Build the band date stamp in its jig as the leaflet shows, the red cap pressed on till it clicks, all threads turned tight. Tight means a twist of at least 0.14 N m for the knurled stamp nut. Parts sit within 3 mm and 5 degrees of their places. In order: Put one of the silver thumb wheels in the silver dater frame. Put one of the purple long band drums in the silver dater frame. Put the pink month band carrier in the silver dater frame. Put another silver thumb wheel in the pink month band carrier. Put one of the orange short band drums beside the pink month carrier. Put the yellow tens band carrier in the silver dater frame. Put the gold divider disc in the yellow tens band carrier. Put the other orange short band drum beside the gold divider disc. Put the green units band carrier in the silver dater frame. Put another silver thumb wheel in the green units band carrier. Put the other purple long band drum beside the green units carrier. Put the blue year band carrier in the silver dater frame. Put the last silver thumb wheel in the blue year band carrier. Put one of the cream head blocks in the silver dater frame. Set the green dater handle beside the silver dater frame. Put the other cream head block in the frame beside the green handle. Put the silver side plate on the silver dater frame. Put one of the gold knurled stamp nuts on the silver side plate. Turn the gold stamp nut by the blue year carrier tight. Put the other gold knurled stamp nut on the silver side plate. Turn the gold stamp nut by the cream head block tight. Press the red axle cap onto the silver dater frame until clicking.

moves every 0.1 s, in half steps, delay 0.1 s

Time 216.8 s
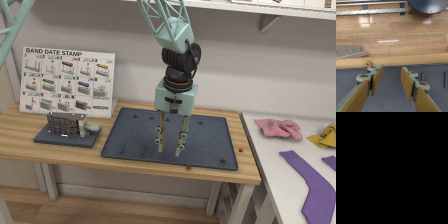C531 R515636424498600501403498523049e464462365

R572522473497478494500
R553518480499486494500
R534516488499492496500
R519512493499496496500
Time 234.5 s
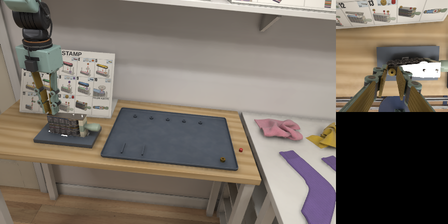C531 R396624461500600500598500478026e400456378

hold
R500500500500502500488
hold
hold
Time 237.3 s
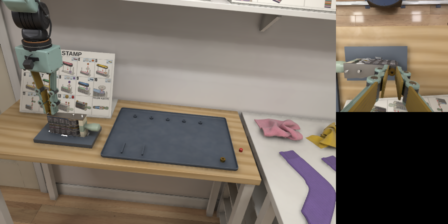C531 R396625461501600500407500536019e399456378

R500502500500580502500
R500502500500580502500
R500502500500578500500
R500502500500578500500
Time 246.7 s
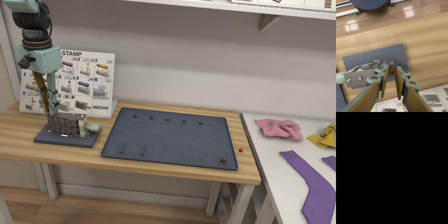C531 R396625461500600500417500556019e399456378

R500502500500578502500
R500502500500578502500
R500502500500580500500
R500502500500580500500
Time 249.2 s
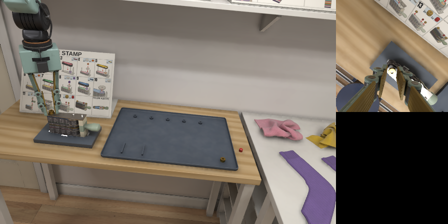C531 R396625461500600500585500552026e399456379

R500500500500422500500
R500500500500420500500
R500500500500420500500
R500500500500420500500
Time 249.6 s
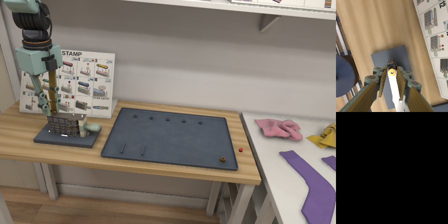C531 R396625461500600500533500594026e399456378

R500500500500420500500
R500498500500422500500
R500498500500422500500
R500500500500422500500
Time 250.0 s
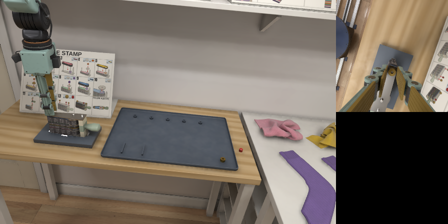C531 R396625461500600500473500596026e399456378

R500500500500422500500
R500500500500420500500
R500500500500420498500
R500500500500420498500
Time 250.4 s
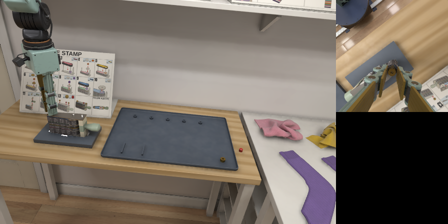C531 R396625461500600500423500564026e399456378

R500500500500422500500
R502500500500422500500
R500500500500420500500
R500500500500420500500
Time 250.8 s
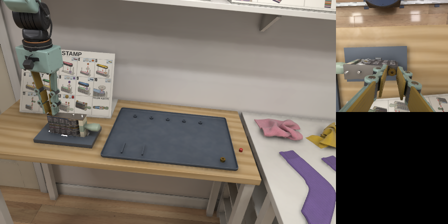C531 R396625461500600500400500508026e399456378

R500500500500422500500
R500500500500422500500
R500500500500420500500
R500500500500420500500
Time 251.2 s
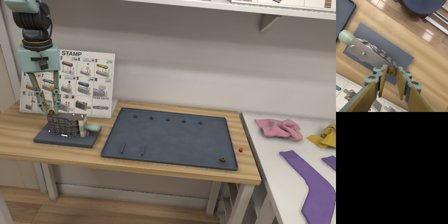C531 R396625461500600500410500457026e400456378

R500500500500422500500
R500500500500422498500
R500500500500420498500
R500500500500420500500
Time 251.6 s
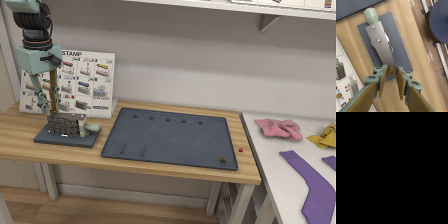C531 R396625461500600500457500410026e399456378

R500500500500420500500
R500500500500422500500
R500500500500422500500
R500500500500422500500
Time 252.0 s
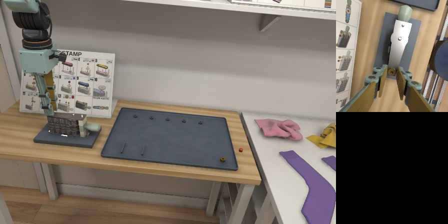C531 R396625461500600500517500401026e399456378

R500500500500420500500
R500500500500420500500
R500500500500422500500
R500500500500422500500
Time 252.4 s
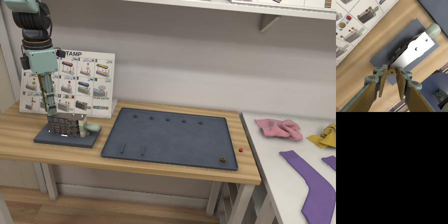C531 R396625461500600500565500424026e399456378

R500500500500420500500
R500500500500426500500
R500500500500456500500
R500500500500486500500
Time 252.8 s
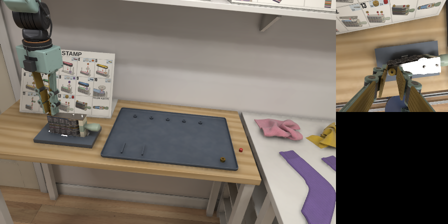C531 R396625461500600500596500473026e399456378

hold
hold
R500500500500500500488
hold
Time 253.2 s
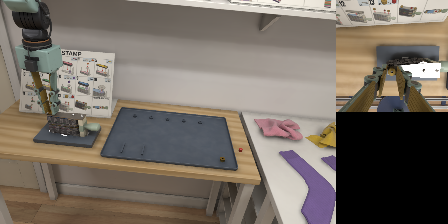C531 R396625461500600500598500479026e399456378

R500500500500502500500
R500500500500508500500
R500500500500534500500
R500500500500562500500
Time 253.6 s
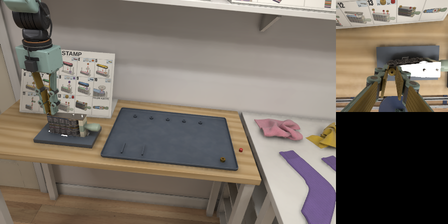C531 R396625461500600500595500468019e399456378

R500502500500576500500
R500502500500578500500
R500502500500580500500
R500502500500580500500
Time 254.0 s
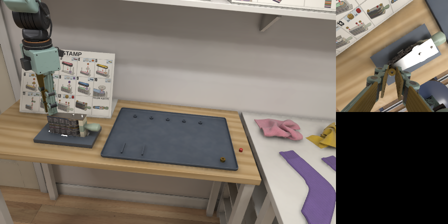C531 R396625461500600500560500420019e399456379

R500502500500578500500
R500502500500578500500
R500502500500580500500
R500502500500580500500
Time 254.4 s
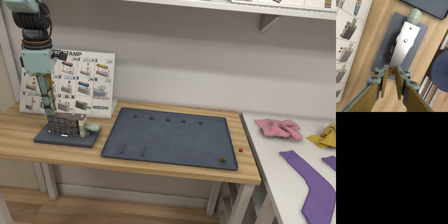C531 R396625461500600500512500401019e399456379

R500502500500580500500
R500502500500578500500
R500502500500578500500
R500502500500580500500
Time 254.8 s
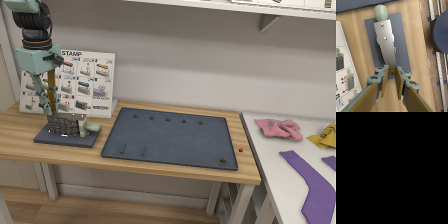C531 R396625461500600500447500415019e399456379

R500502500502580500500
R500502500502578500500
R500502500500578500500
R500502500500578502500
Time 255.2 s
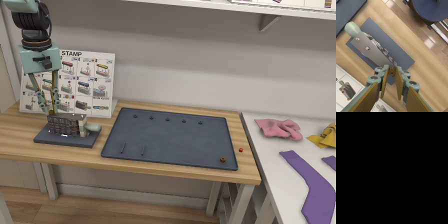C531 R396625461501600500411501454019e399456378

R500502500500580502500
R500502500500580500500
R500502500500580500500
R500502500500578500500
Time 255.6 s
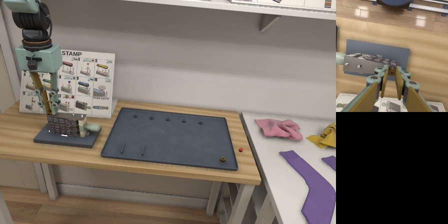C531 R396625461500600500402500521019e399456378

R500502500500578502500
R500502500500580502500
R500502500500580500500
R500502500500580500500
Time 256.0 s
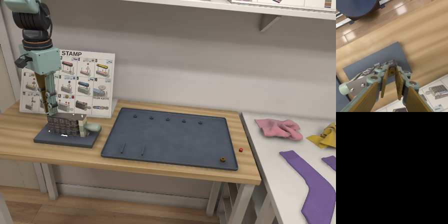C531 R396625461500600500426500568019e399456378

R500502500500578500500
R500502500500578502500
R500502500500580502500
R500502500500580500500
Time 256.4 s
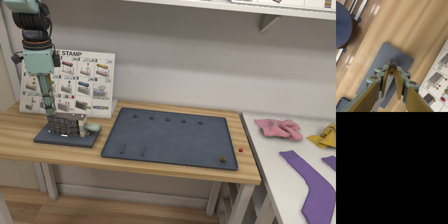C531 R396625461500600500485500599019e400456379

R500502500500580500500
R500502500500578500500
R500502500500578502500
R500502500500580500500
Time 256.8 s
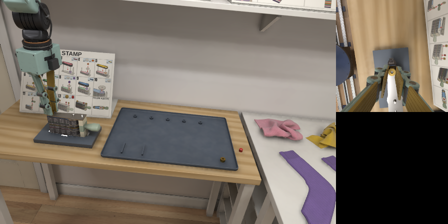C531 R396625461500600500537500593019e399456379

R500502500500580500500
R500502500500578500500
R500502500500578502500
R500502500500574500500
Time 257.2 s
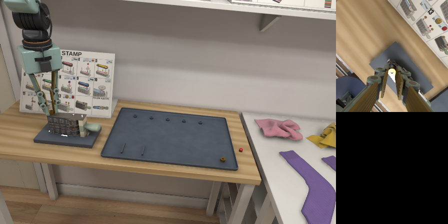C531 R396625461500600500584500555019e399456379

R500502500500546500500
hold
hold
R500502500500500500500
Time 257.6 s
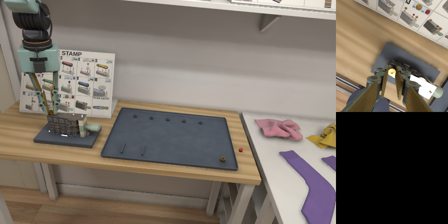C531 R396625461500600500596500529018e399456379

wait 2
R500502500500498500510
R500502500500498500507
R500502500500498500500
R500502500500492500500
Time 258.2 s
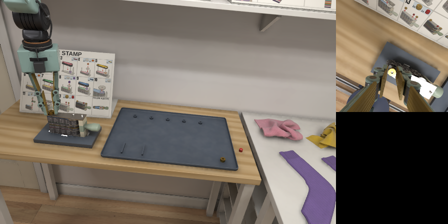C531 R396625461500600500596500530028e399456379

R500500500500468500500
R500498500500442500500
R500498500500428500500
R500500500500426500500
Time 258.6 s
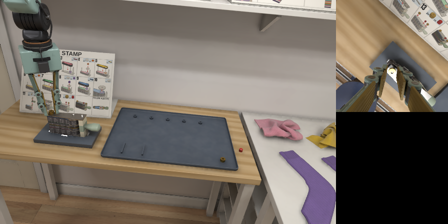C531 R396625461500600500578500563026e399456379

R500500500500426500500
R500500500500426500500
R500500500500426500500
R500500502500428500500
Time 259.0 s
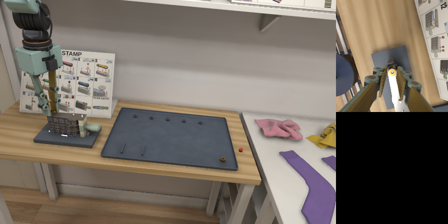C531 R396625461500600500532500595026e400456379

R500500500500428500500
R500500500500426500500
R500500500500426498500
R500500500500426498500
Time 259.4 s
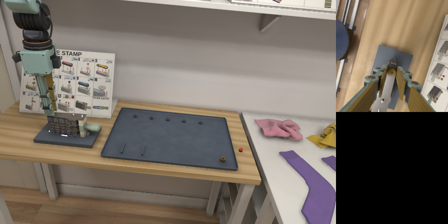C531 R396625461500600500484500599026e400456379

R500500500500426500500
R502500500500426500500
R500500500500426500500
R500500500500428500500
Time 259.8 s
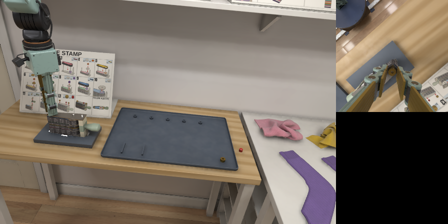C531 R396625461500600500428500569026e399456379

R500500500500428500500
R500500500500426500500
R500500500500426500500
R500500500500428500500
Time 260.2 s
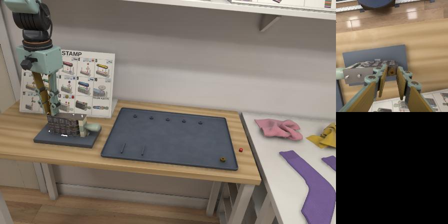C531 R396625461500600500402500520026e400456379

R500500500500428500500
R500500500500426500500
R500500500500426498500
R500500500500432498500
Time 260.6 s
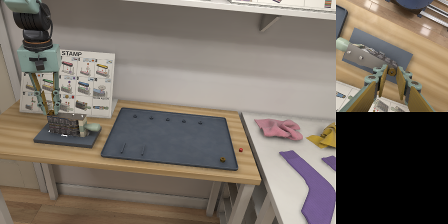C531 R396625461500600500406500465026e399456379

R500500500500458500500
hold
hold
hold
